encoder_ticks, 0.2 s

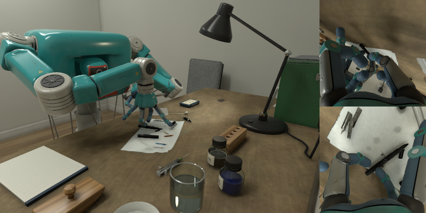R joints 73 16 -59 91 69 -100 149, 418 11 13, -1 4 -100, 39 -92 -4, 16, tips 0 -13 111, 92 0 112, 0 16 113, -96 0 108. L joints 38 32 -55 144 -162 91 -133, 349 50 37, 54 -46 -70, -55 44 -71, 6, tips 0 0 123, 20 0 91, 0 -19 91, -19 0 91. Torso joints 310. Camera 930 -500 315, -63 72 -31, 75 66 -1
2873,2234,1377,3086,2828,906,3743,16,0,-13,111,92,0,112,0,16,113,-96,0,108,2481,2418,1423,3686,210,3078,529,6,0,0,123,20,0,91,0,-19,91,-19,0,91,310

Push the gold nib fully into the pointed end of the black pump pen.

2873,2234,1377,3086,2828,906,3743,14,0,-13,111,96,0,108,0,14,111,-97,0,108,2481,2417,1423,3686,210,3079,529,6,0,1,124,20,0,91,0,-20,91,-20,0,91,310
